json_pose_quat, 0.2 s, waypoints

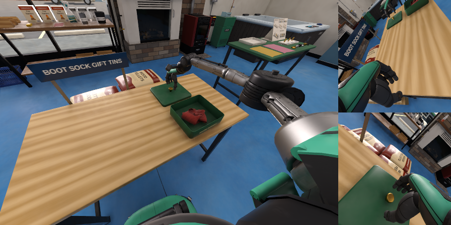R 706 -289 77, 0 1 -100, 98 20 0, 62, tips 15 8 125, 21 85 126, 4 86 125, -13 86 122, -27 88 109. L 446 436 131, 1 0 -100, -57 82 -1, 28, tips 15 -25 124, 21 -68 125, 4 -68 125, -13 -69 122, -27 -71 109. Base. Camera 137 -31 487, 62 -28 -73, -36 -93 5
{"right": {"position": [0.706, -0.289, 0.077], "rotation": [0.003, -0.634, -0.773, -0.003], "gripper": 0.062, "thumb": [0.015, 0.008, 0.125], "index": [0.021, 0.085, 0.126], "middle": [0.004, 0.086, 0.125], "ring": [-0.013, 0.086, 0.122], "little": [-0.027, 0.088, 0.109]}, "left": {"position": [0.446, 0.436, 0.131], "rotation": [0.005, -0.298, 0.955, -0.001], "gripper": 0.028, "thumb": [0.015, -0.025, 0.124], "index": [0.021, -0.068, 0.125], "middle": [0.004, -0.068, 0.125], "ring": [-0.013, -0.069, 0.122], "little": [-0.027, -0.071, 0.109]}, "base": [0.000, 0.000, 0.000]}

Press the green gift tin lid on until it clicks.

{"right": {"position": [0.714, -0.288, 0.070], "rotation": [-0.002, -0.635, -0.772, -0.004], "gripper": 0.061, "thumb": [0.015, 0.009, 0.125], "middle": [0.004, 0.085, 0.125], "little": [-0.028, 0.088, 0.109]}, "left": {"rotation": [0.004, -0.298, 0.955, -0.002], "index": [0.021, -0.069, 0.125], "little": [-0.028, -0.071, 0.109]}}
